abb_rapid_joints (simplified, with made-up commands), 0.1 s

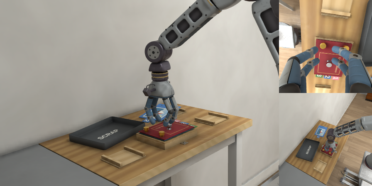R joints -17 18 110 1 52 8, 763 142 93, -1 1 -100, 99 15 -1, 35, tips 18 -26 146, 18 25 147, -18 25 147, -18 -25 147. Torso joints 374. Base. Camera -68 998 492, 72 -65 -24, -68 -73 -6
MoveAbsJ [-16.7,18.1,110.0,0.5,52.2,7.7], v10, fine, tool0;
g_MoveTo 35.4;
Set_thumb [18.4,-26.4,146.3];
Set_index [18.4,25.1,146.7];
Set_middle [-18.4,25.1,146.7];
Set_ring [-18.4,-25.1,146.6];
Set_torso [373.7];
Set_base [0.0,0.0,0.0];

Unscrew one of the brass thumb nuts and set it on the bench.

MoveAbsJ [-16.7,19.2,112.8,0.5,48.2,7.7], v150, fine, tool0;
g_MoveTo 35.9;
Set_thumb [18.4,-26.0,146.3];
Set_index [18.4,25.5,146.6];
Set_middle [-18.4,25.5,146.6];
Set_ring [-18.4,-25.6,146.6];
Set_base [-0.1,0.0,0.0];
